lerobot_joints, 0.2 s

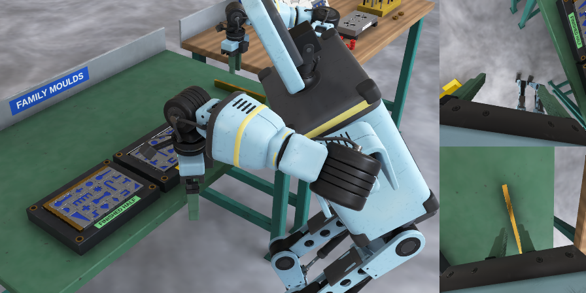R joints 112 124 -72 120 -80 95 40, 225 -586 102, 0 0 -100, -67 -74 0, 24. L joints 7 130 47 104 128 -94 40, 443 316 275, 0 0 -100, 0 -100 0, 110. Torso joints 327. Base. Camera 482 1173 997, -9 -81 -57, -99 11 0
{"right_j1.pos": 112.0, "right_j2.pos": 123.6, "right_j3.pos": -71.9, "right_j4.pos": 120.0, "right_j5.pos": -80.2, "right_j6.pos": 95.3, "right_j7.pos": 40.1, "right_grip.pos": 22, "left_j1.pos": 7.4, "left_j2.pos": 130.1, "left_j3.pos": 47.2, "left_j4.pos": 103.5, "left_j5.pos": 128.3, "left_j6.pos": -94.4, "left_j7.pos": 39.9, "left_grip.pos": 100, "t1.pos": 327.2, "forward.pos": 0.0, "left.pos": 0.0, "turn_left.pos": 0.0}

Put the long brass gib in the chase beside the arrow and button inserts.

{"right_j1.pos": 113.4, "right_j2.pos": 125.9, "right_j3.pos": -77.8, "right_j4.pos": 123.7, "right_j5.pos": -82.8, "right_j6.pos": 91.2, "right_j7.pos": 40.7, "right_grip.pos": 22, "left_j1.pos": 7.4, "left_j2.pos": 130.1, "left_j3.pos": 47.2, "left_j4.pos": 103.5, "left_j5.pos": 128.3, "left_j6.pos": -94.4, "left_j7.pos": 39.9, "left_grip.pos": 100, "t1.pos": 327.2, "forward.pos": 0.1, "left.pos": -0.1, "turn_left.pos": 0.0}
